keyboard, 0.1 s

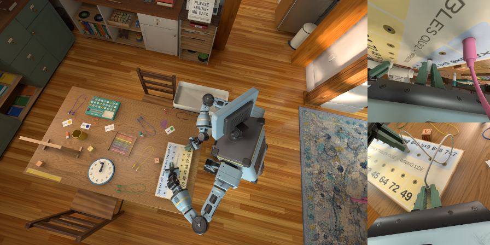R 68 1354 253, -65 68 -33, -46 -2 89, 11. L -56 1346 117, -12 68 72, -99 -1 -15, 12. Base. Camera 1417, 3 94 34, 100 -4 0

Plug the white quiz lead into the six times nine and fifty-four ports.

R> a1 f1 s1 x11 L> d1 f2 s1 x11
